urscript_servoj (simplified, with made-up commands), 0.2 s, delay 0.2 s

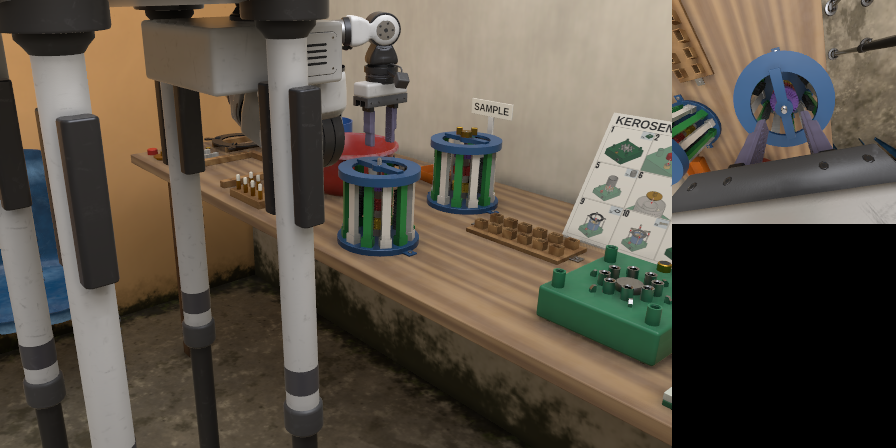R joints -93 106 78 119 70 92 62, 591 200 233, 0 -1 -100, -100 1 0, 46. Torso joints 646. Base. Camera -345 -803 558, 59 73 -35, 78 -63 0
servoj([-1.6152, 1.8430, 1.3631, 2.0812, 1.2260, 1.6059, 1.0813])
rq_move(148)
set_torso([0.646])
set_base([0.000, 0.000, 0.0000])

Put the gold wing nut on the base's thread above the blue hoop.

servoj([-1.6139, 1.8460, 1.3587, 2.0759, 1.2202, 1.6116, 1.0836])
